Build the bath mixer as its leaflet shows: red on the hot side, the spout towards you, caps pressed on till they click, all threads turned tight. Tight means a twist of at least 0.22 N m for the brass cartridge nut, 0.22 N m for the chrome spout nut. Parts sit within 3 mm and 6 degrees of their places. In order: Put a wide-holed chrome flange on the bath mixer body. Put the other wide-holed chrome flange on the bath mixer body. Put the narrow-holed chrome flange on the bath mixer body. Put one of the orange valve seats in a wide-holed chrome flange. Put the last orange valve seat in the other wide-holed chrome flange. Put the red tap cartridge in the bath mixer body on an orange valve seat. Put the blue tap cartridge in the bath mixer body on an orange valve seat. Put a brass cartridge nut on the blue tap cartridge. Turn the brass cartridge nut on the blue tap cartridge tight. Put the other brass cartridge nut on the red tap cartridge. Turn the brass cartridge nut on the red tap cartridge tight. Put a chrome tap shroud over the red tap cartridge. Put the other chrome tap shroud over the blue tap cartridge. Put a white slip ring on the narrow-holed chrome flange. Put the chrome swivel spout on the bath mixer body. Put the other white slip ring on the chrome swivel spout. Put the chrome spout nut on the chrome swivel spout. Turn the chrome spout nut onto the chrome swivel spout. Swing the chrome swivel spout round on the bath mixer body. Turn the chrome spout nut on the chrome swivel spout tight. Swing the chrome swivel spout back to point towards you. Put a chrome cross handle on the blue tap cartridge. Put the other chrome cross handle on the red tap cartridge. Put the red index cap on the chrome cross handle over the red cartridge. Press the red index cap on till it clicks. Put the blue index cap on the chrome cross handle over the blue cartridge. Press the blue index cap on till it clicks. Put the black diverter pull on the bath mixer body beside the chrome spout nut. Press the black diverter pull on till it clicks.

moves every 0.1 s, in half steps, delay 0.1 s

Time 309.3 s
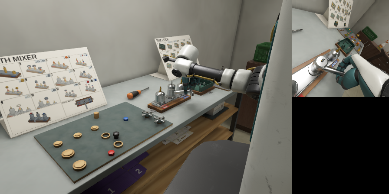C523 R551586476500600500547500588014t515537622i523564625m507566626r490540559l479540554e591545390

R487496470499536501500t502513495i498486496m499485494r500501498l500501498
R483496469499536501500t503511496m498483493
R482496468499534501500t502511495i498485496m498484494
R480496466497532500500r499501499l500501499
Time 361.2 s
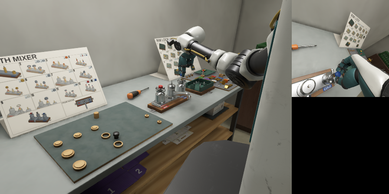C523 R549570498500600501499499600012t515532625i524560625m506558626r490543556l478542551e578536399

R501514496
R500512497
R500510497
hold
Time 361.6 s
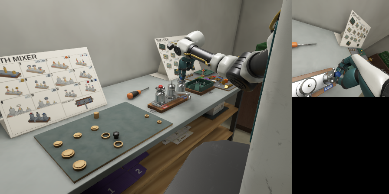C523 R549574498501600501499499600012t515532625i524560625m506558626r490543556l478542551e578538398

hold
hold
hold
R501496496t501507498m500497499
Rt500503500i499499500m500499500
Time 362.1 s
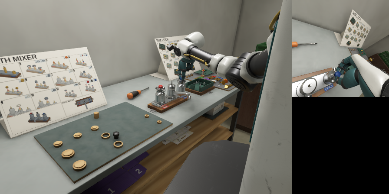C523 R549575498501600501499499600012t515532625i524560625m506558625r490543556l478542551e578538398

Rt500499500i500501500m500501500
Rt500497500i500503500m500503500
Rt500496500i500504500m500504500
Ri500503500m500503500
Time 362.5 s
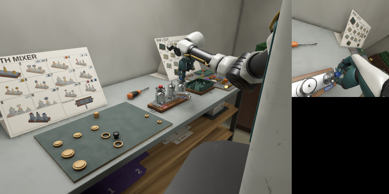C523 R549575498501600501499499600016t515530625i524561625m506560626r490543556l478542551e578538398

Rt500499500i500501500m500504500r500499502l500499501
Rt500501500m500502500r501497503l501498505
R500492497t500497500i500505500m500506500r500498506l500499503
R501480496r500499504l501498504
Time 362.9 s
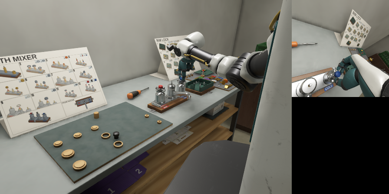C523 R549575498501600501499499600021t514528625i524564625m506564626r490541558l478541553e578538398

R503468492l501498503
R510472476r500500502
R513486459r500500502l500500502
R510502465r500500502
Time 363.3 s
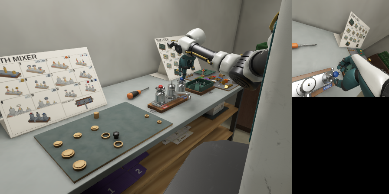C523 R550571497501600501499499600029t514525625i524569625m506569626r490540562l479538557e582536398

R504510482r500500502l500500501
R500516494r500500502l500500501
R497520497r500500502
R499526496i500501500
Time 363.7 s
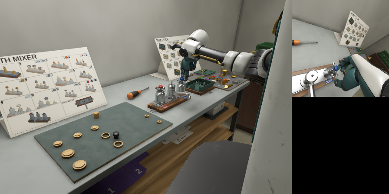C523 R551572493501600502499498600029t514524625i524568625m506569626r490540565l478538559e590534396

R499530496i500502501
R500530494i500502501
R500530494i500503502
hold
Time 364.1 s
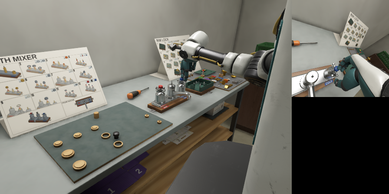C523 R551573493500600504499496600029t514524625i523567624m506569626r490540566l478539559e590535396

Ri501504502
R500526494t501503500i501501502m500498500
R500504494t501507499i500502501m500497499
R500484497t501510498i500500501m500496499r500500497l501501498
R493480518t500500499m500499500r500500501l501500501
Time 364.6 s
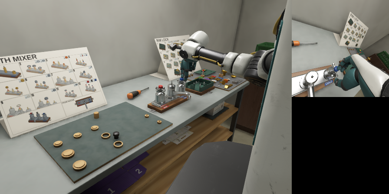C523 R551573493500600503499497600025t515527625i524567625m506567625r490540566l478539559e590535396

R485484535t500497500r500500501
R482506521
R490520504
R500520497
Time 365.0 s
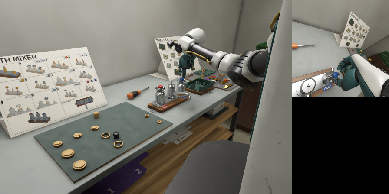C523 R549571498500600501499499600023t515529624i523567625m506566625r490540566l479539560e578537398

R501510496
R501502496
R501498496
hold
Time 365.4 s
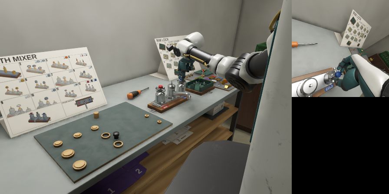C523 R549575498501600501499499600023t515528624i523566625m506566625r490540566l479539560e577538398

Rt500504500i500495500m500495500
hold
Ri500495500m500495500
Rt500501500i500495500m500495500
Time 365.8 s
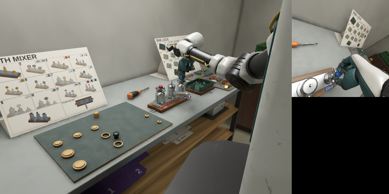C523 R549575498501600501499499600017t515530624i523562625m506562625r490540566l479539560e577538397

Rt500499500i500495500m500495500
Ri500500499m500497500
Rt500505499i500498499m500499499r500500499l500501499
Rt500509498i499497499m500498498r500500497l500500497
Rt500506499i500497500m500499499
R501492496m500498499r500500497l501500497
